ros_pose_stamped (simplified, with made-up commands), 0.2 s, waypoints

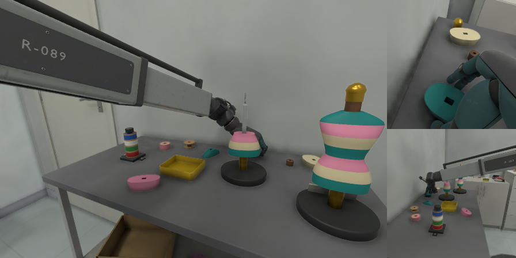R 792 -290 822, 41 -11 -91, -24 -97 0, 59, tips 15 11 122, 24 86 123, 6 84 123, -9 32 78, -18 32 71. Base. Camera 87 -364 1094, 87 42 -25, 42 -90 -4
pose: {position: {x: 0.7924, y: -0.2895, z: 0.8220}, orientation: {x: 0.969, y: -0.118, z: 0.214, w: 0.028}}
gripper: {position: 0.0588}
thumb: {thumb_x: 0.0152, thumb_y: 0.0112, thumb_z: 0.1221}
index: {index_x: 0.0237, index_y: 0.0863, index_z: 0.1231}
middle: {middle_x: 0.0060, middle_y: 0.0838, middle_z: 0.1231}
ring: {ring_x: -0.0091, ring_y: 0.0315, ring_z: 0.0785}
little: {little_x: -0.0183, little_y: 0.0320, little_z: 0.0706}
base: {forward: 0.0000, left: 0.0000, turn_left: 0.000}

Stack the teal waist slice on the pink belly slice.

pose: {position: {x: 0.7922, y: -0.2897, z: 0.8196}, orientation: {x: 0.969, y: -0.118, z: 0.214, w: 0.028}}
gripper: {position: 0.0532}
thumb: {thumb_x: 0.0151, thumb_y: 0.0126, thumb_z: 0.1221}
index: {index_x: 0.0237, index_y: 0.0823, index_z: 0.1231}
middle: {middle_x: 0.0060, middle_y: 0.0788, middle_z: 0.1231}
ring: {ring_x: -0.0087, ring_y: 0.0311, ring_z: 0.0775}
little: {little_x: -0.0180, little_y: 0.0324, little_z: 0.0708}
base: {forward: 0.0000, left: -0.0002, turn_left: 0.000}
